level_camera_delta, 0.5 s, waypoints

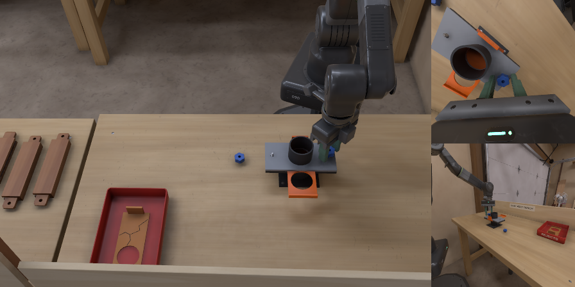R 222 887 683, 0 100 0, 75 0 66, 35. Base. Camera 972, -5 78 63, 100 6 0

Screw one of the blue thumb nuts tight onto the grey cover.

R500500500500370500500 B500500500
